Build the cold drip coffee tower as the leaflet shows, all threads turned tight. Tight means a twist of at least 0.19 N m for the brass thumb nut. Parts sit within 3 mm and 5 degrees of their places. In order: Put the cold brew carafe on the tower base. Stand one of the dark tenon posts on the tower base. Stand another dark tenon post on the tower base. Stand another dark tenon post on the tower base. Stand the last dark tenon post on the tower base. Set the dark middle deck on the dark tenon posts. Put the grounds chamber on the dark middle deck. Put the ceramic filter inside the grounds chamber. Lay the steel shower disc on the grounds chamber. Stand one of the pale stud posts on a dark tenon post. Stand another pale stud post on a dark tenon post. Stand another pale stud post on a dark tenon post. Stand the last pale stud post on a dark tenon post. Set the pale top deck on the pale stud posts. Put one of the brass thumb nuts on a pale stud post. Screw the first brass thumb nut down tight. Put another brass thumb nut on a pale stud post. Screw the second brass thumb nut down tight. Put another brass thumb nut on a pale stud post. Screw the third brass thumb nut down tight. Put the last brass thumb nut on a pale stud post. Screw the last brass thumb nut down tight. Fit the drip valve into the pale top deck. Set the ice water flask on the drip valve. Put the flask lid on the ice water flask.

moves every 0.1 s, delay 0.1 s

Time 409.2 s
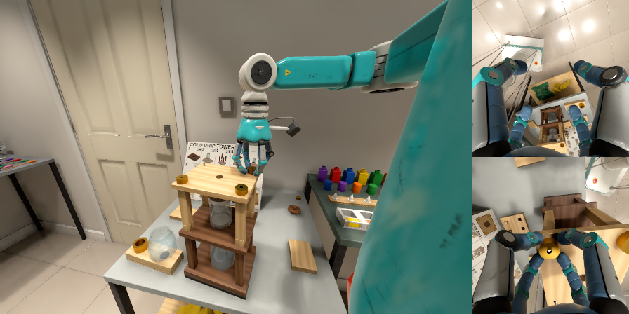C520 R511540340501600500407500463029t500479621i520500622m500521623r478500622e583483344 L404487200500600500402500482077t500545623i545500623m500454623r454500623e394455132 E450520

R500480497500495500500t500498501r498500500
R500484497500489500500t500497501i503500500
R500487497500478500500t500497501i502500501r498500501
R499488497500469500500m500501501
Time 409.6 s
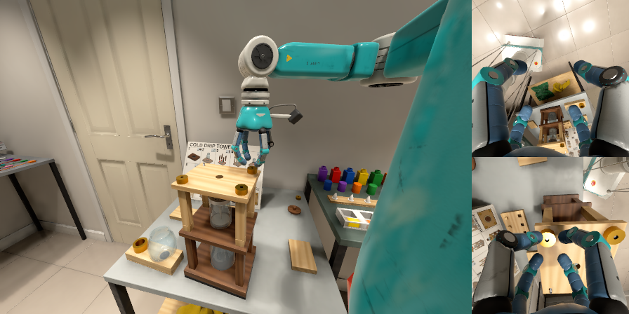C520 R511534339501600500410501456032t500478622i523500622m500523623r477500622e583479344 L404487200500600500402500482077t500545623i545500623m500454623r454500623e394455132 E450520

R499488496501464500500
R499487496501463500500i501500500
R500485496500462500500
R500485495500462500500
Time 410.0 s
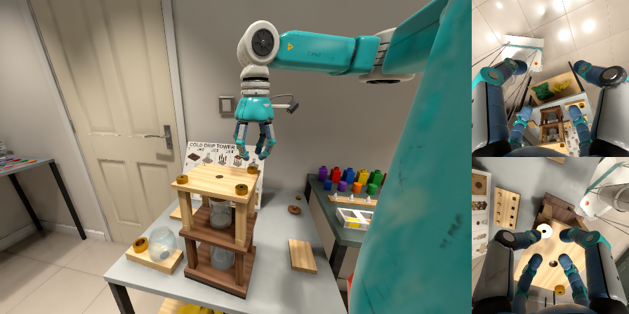C520 R511529338501600500443501418035t500476623i524500623m500525623r476500623e582478344 L404487200500600500402500482077t500545623i545500623m500454623r454500623e394455132 E450520

R499485494500463500500
R499484495500463500500
R499483495500462500500
R499483495500462500500
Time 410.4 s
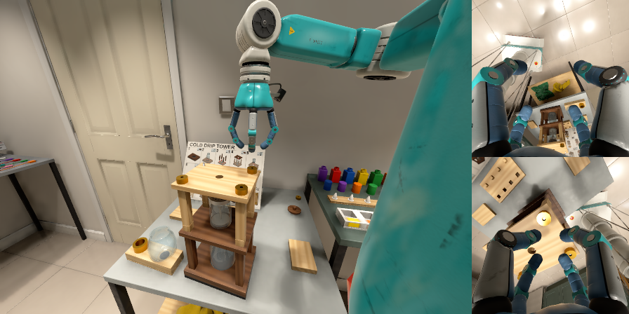C520 R510522336501600500495500400035t500476623i525500623m500525624r476500623e581476345 L404487200500600500402500482077t500545623i545500623m500454623r454500623e394455132 E450520

R499484494500463500500
R499484495500463500500
R499484495500463500500
R500484495500463500500
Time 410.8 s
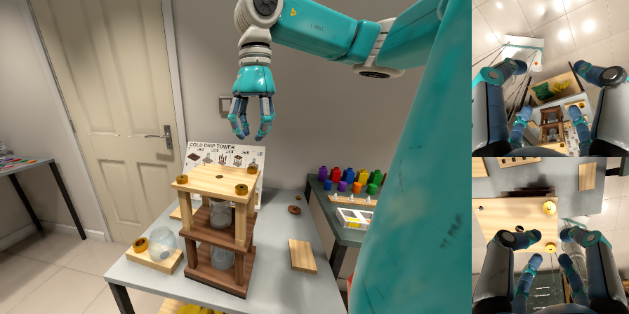C520 R509516334501600500549500413035t500476623i525500623m500525624r476500623e579474345 L404487200500600500402500482077t500545623i545500623m500454623r454500623e394455132 E450520

R499484494500462500500
R499484494500462500500e497486500
R499484494500462500500
R500483495500463501500
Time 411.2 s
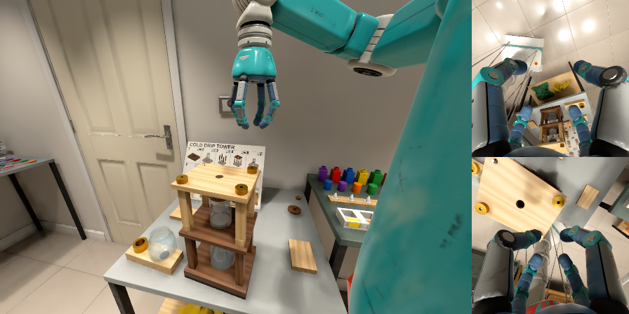C520 R509509331501600500588499452035t500476623i525500623m500525624r476500623e577471346 L404487200500600500402500482077t500545623i545500623m500454623r454500623e394455132 E450520

R499484495500463501500e497490500
R500484495501462500500e497488500
R499485495501462500500e498488500
R499486495500463500500e496492500
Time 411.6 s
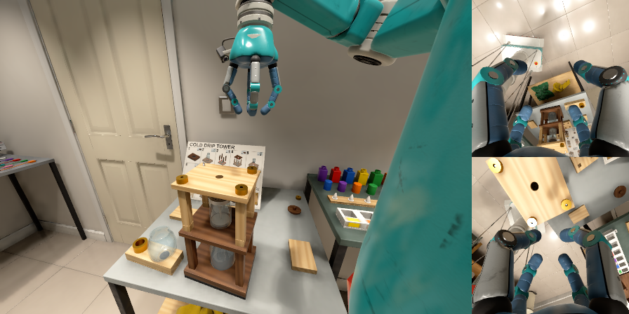C520 R508503329500600500600500506035t500476623i525500623m500525624r476500623e576467346 L404487200500600500402500482077t500545623i545500623m500454623r454500623e394455132 E450520

R499487496500464500500e496493500
R500487496500464500500e498490499
R500485495500468500500e498492500
R499483494500474500500e495491500
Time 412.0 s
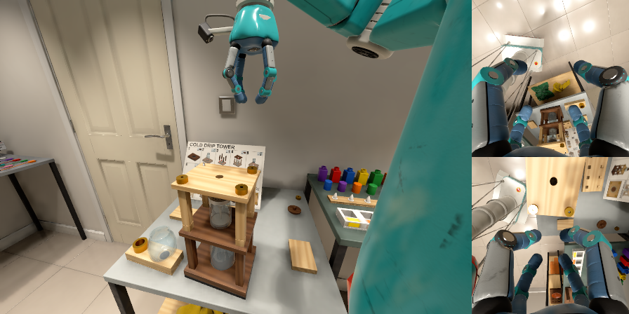C520 R508497328500600500582500557035t500476623i525500623m500525624r476500623e575463346 L404487200500600500402500482077t500545623i545500623m500454623r454500623e394455132 E450520

R499481493500485500500e493488499
R499480493500495500500e493488499
R499487495
R500495497500500500500
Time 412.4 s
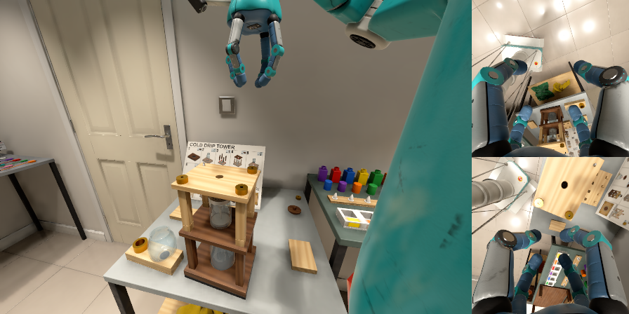C520 R507490325500600500565500576035t500476623i525500623m500525624r476500623e573459346 L404487200500600500402500482077t500545623i545500623m500454623r454500623e394455132 E450520

hold
hold
hold
B503500507
B507500518
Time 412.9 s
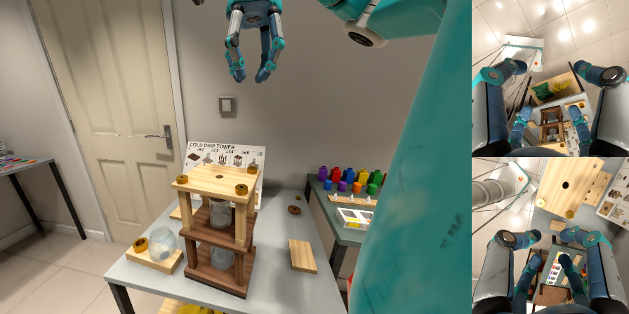C520 R507489325500600500565500576035t500476623i525500623m500525624r476500623e572458346 L404487200500600500402500482077t500545623i545500623m500454623r454500623e394455132 E450520

R499499501 B512501533
B516501547
R498499500 L499500499 B520502557
B524503564
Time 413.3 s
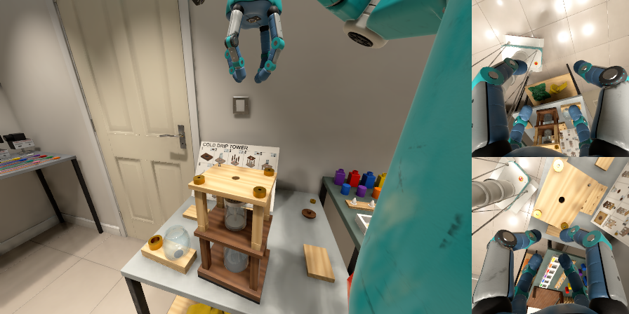C520 R507489325500600500565500576035t500476623i525500623m500525624r476500623e572458346 L404487200500600500402500482077t500545623i545500623m500454623r454500623e394455132 E450520

R499499500 L500499499 B527505567
B529506567
B530508564
B529509558
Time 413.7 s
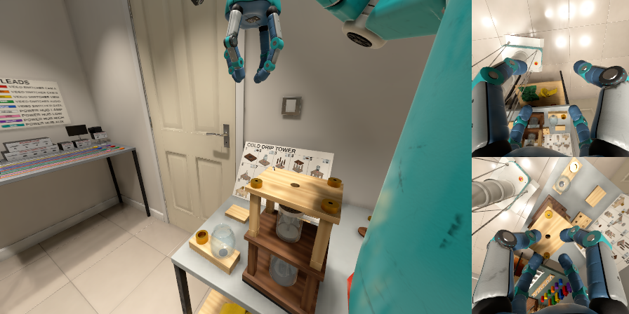C520 R507489325500600500565500576035t500476623i525500623m500525624r476500623e571458346 L404487200499600500402499482077t500545623i545500623m500454623r454500623e394455132 E450520

B527511552
B525513544
B521515536
R501499499 B517516527
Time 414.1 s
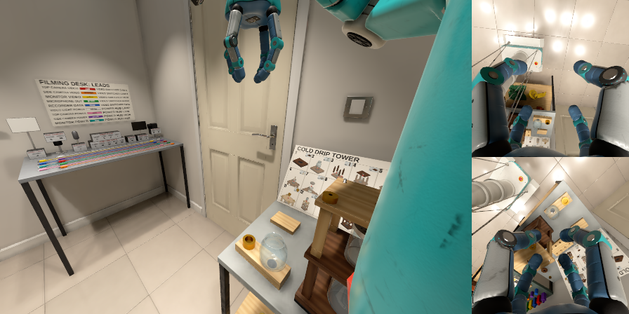C520 R507489325500600500565500576035t500476623i525500623m500525624r476500623e571458346 L404487200500600500402500482077t500545623i545500623m500454623r454500623e394455132 E450520

B512518514
L501498500 B508519501
B502520493
R503498498 B493520490
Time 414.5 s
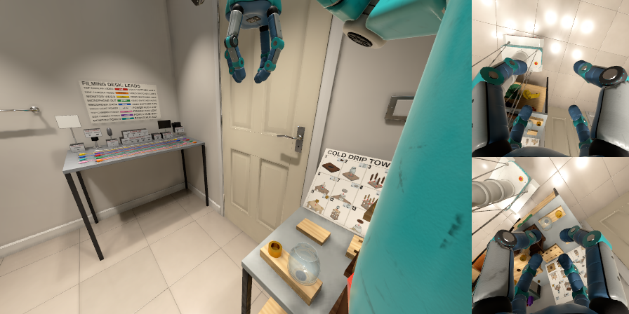C520 R507489325500600500565500576035t500476623i525500623m500525624r476500623e572458346 L404488200500600500402500482077t500545623i545500623m500454623r454500623e394455132 E450520

B479519495
B465516509
B454514508
L504498497 B447513504
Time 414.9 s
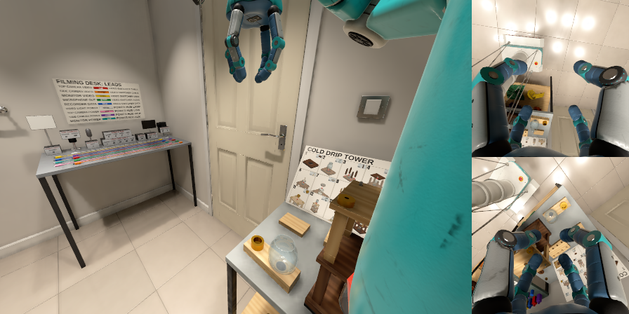C520 R507489324500600500565500576035t500476623i525500623m500525624r476500623e573458345 L404488200500600500402500482077t500545623i545500623m500454623r454500623e395454131 E450520

B444512502
B444510502
R500499500 B450509503
B459508506
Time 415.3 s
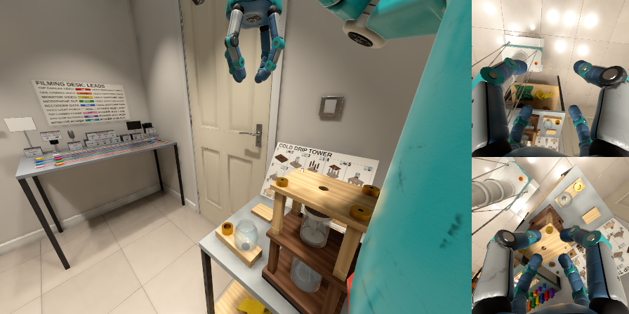C520 R507489324500600500565500576035t500476623i525500623m500525624r476500623e571458346 L404487200499600500402500482077t500545623i545500623m500454623r454500623e393455132 E450520

B472507510
B487507515
hold
hold
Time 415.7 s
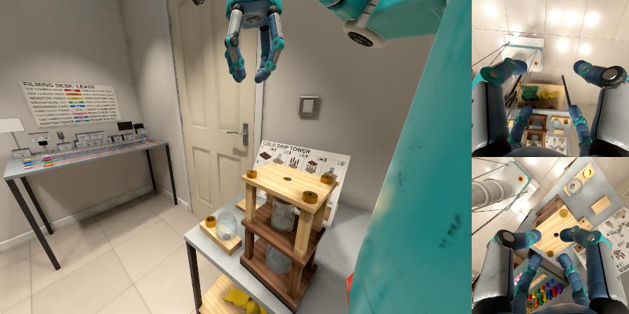C520 R507489325499600500565500576035t500476623i525500623m500525624r476500623e571458347 L404487200499600500402499482077t500545623i545500623m500454623r454500623e393455133 E450520

hold
hold
hold
hold
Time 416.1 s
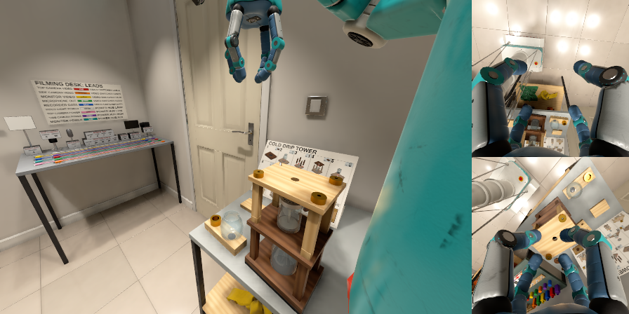C520 R507489325500600500565500576035t500476623i525500623m500525624r476500623e571458346 L404487200500600500402500482077t500545623i545500623m500454623r454500623e393455132 E450520

hold
hold
hold
B500500500
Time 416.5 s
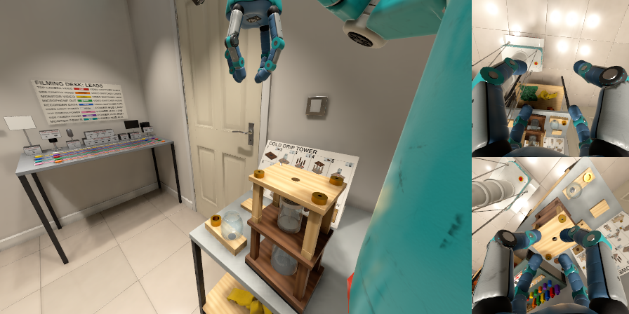C520 R507489325500600500565500576035t500476623i525500623m500525624r476500623e572458346 L404487200500600500402500482077t500545623i545500623m500454623r454500623e394455132 E450520

hold
hold
hold
hold
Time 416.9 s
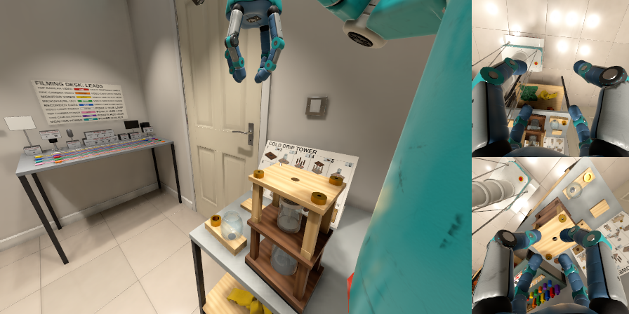C520 R507489325500600500565500576035t500476623i525500623m500525624r476500623e572458346 L404487200500600500402500482077t500545623i545500623m500454623r454500623e394455132 E450520

hold
R500502500e499505501 L500502500
R500507500e498514502 L500507500e499512501
R501514499e497522502 L501514499e498520502
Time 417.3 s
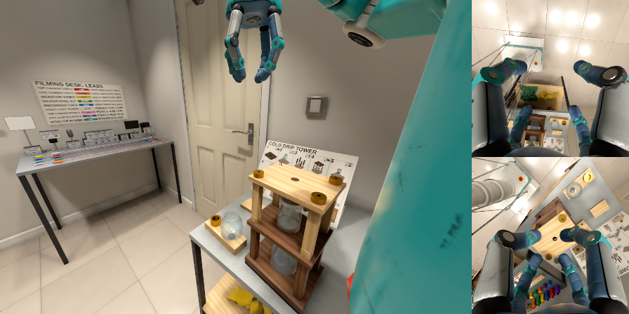C520 R507489325500600500565500576035t500476623i525500623m500525624r476500623e572459346 L404488200500600500402500482077t500545623i545500623m500454623r454500623e394455132 E450520

R501519499e497527502 L501520499e498525501
R500524500e497530502 L500524500e498527501
R501527500e498531502 L500527500e498528500
R501524499e498528502 L501524500e499525500
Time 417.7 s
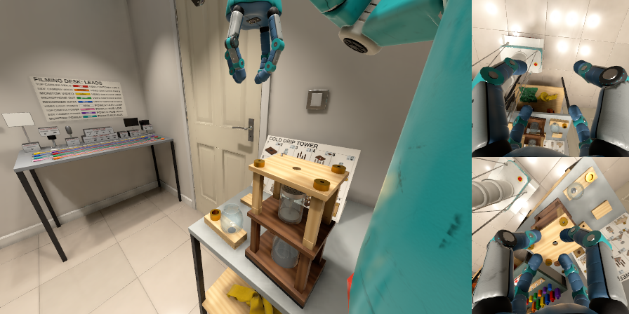C520 R507490325500600500565500576035t500476623i525500623m500525624r476500623e570462347 L404488200500600500402500482077t500545623i545500623m500454623r454500623e393457133 E450520

R501520499e498525501 L501520499e499523501
R500519499e498524501 L501518499e499523501
R500521500e498525501 L500521499e499524501
R500520500e498525501 L500520500e499523501
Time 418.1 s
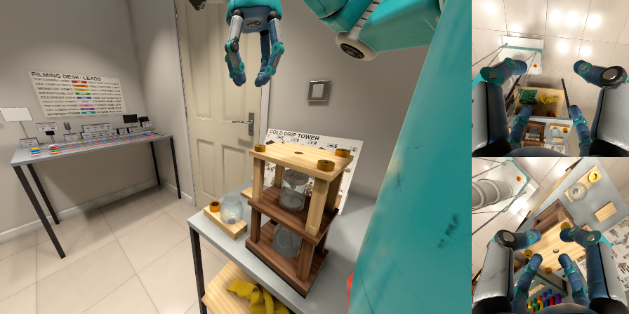C520 R507490324500600500565500576035t500476623i525500623m500525624r476500623e570464348 L404489200500600500402500482077t500545623i545500623m500454623r454500623e392458133 E450520

R501520500e498526501 L501520500e499524501
R501521499e498527502 L501521500e498525501
R501520499e498525502 L501520499e499523501
R500518500e497523501 L500518499e499522501
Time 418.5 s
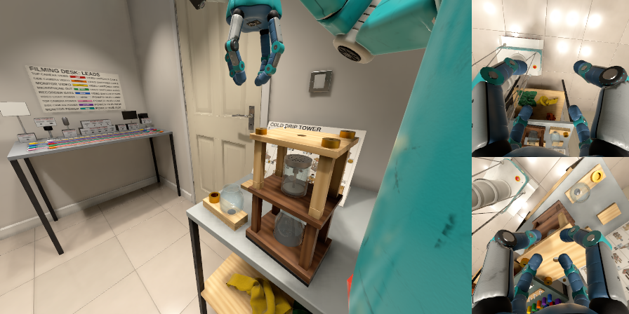C520 R507490325500600500565500576035t500476623i525500623m500525624r476500623e569465348 L404489200500600500402500482077t500545623i545500623m500454623r454500623e392459133 E450520

R500515500e496523502 L500515499e499522502
R501510499e496518502 L501510500e498517502
R501503499e497510501 L501503500e499507501
Le500501499
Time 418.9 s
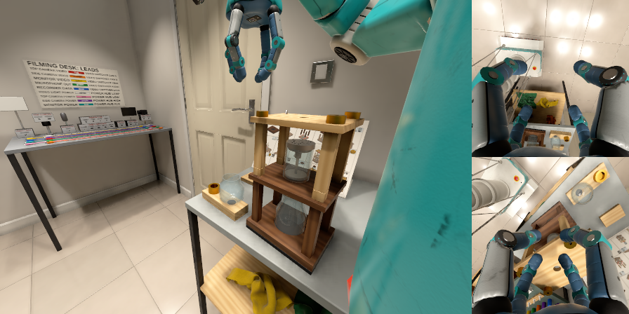C520 R507489324500600500565500576035t500476623i525500623m500525624r476500623e567466349 L404487200500600500402500482077t500545623i545500623m500454623r454500623e391459134 E450520

hold
hold
R500498500t500501500i499500500m500498500r501500500
R501490499t500505500i495500500m500494500r505500500e501492499
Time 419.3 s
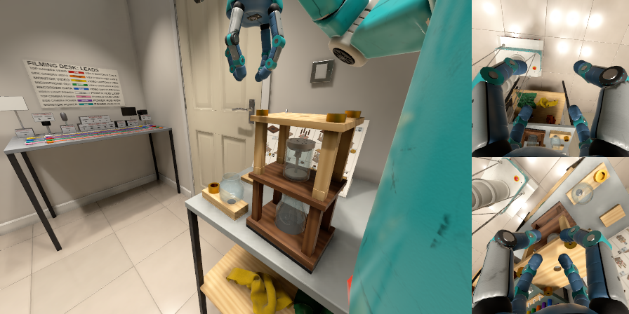C520 R507488324500600500565500576035t500476623i525500623m500525624r476500623e567466349 L404487200500600500402500482077t500545623i545500623m500454623r454500623e391459134 E450520

R501479499e501481497
R502468500t500505500i495500500m500495500r506500500e502473495
R508464502t500503499i494500498m500494498r506500498e508471492
R526477507500502500500t500512494i482500491m500481490r518500491e537474483
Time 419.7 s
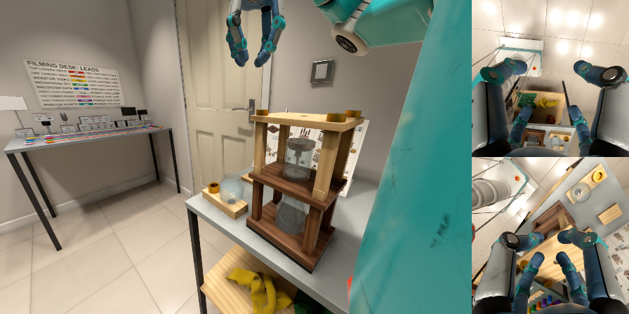C520 R507480325500600500565500576026t500480623i521500623m500519624r480500623e567459348 L404487200500600500402500482077t500545623i545500623m500454623r454500623e391459134 E450520

R545496512500504499500t500504499i494500498m500493498r506500498e563479471
R555513514500506498500t500509496i488500494m500488494r512500494
R555523515499508497500t500494504i508500505m500510505r491500505
R553528515499508497500t500494503e559469432
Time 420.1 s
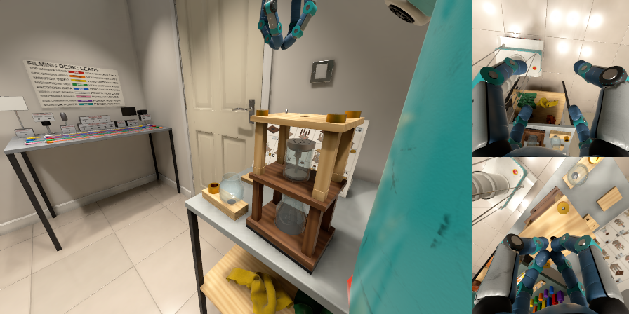C520 R523478329502600500569499572007t500488620i510500619m500508619r491500619e590449336 L404487200500600500402500482077t500545623i545500623m500454623r454500623e391459134 E450520

R552529515500507498500r491500504
R553529515501506498500
R553530515500506497500
R552530515500506498500
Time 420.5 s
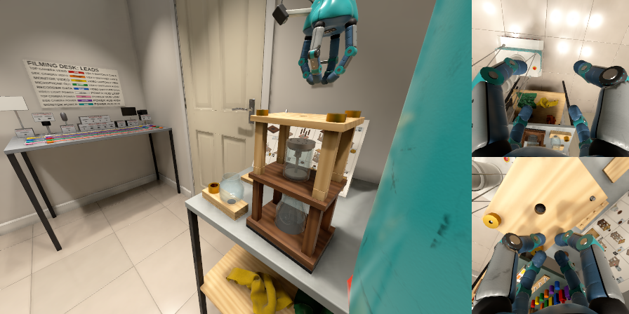C520 R546490335505600498577497564021t500482623i517500623m500517623r483500623e610437308 L404487200500600500402500482077t500545623i545500623m500454623r454500623e391459134 E450520

R552530515500506498500
R553530515500506497500
R552529515500506497500e505500484
R546526513500505498500e508508490
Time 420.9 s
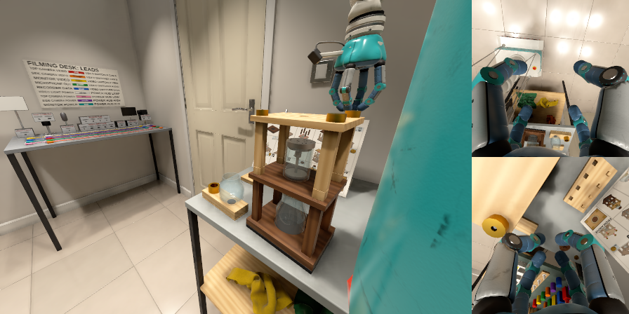C520 R569504341508600497582495557022t500482623i517500623m500518623r482500623e614434294 L404487200500600500402500482077t500545623i545500623m500454623r454500623e391459134 E450520

R540523511500505498500e515523495
R537522511500504498500e511519499
R537521511500504498500e496493501
R538520510500504497500e489481504
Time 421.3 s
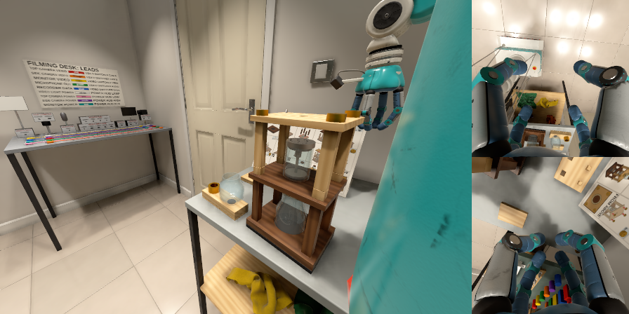C520 R587515347510599496586494551022t500482623i517500623m500518623r482500623e619441291 L404487200500600500402500482077t500545623i545500623m500454623r454500623e391459134 E450520

R540522510500505497500
R546526513500506498500
R551529515500506498500
R552530515500506498500
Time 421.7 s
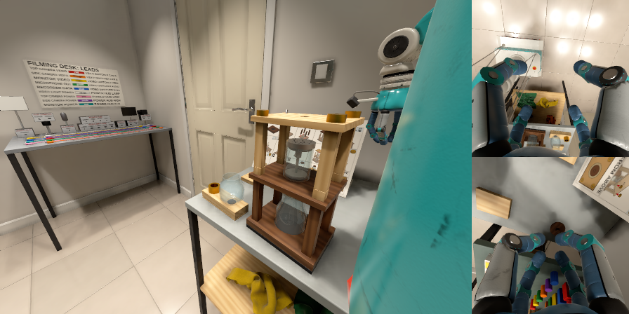C520 R605525351513599494589491545022t500482623i517500623m500518623r482500623e616437294 L404487200500600500402500482077t500545623i545500623m500454623r454500623e391459134 E450520

R551530514500506498500
R552530514500506497500
R552530515500507497500e497523528
R550532514500508497500e491525536
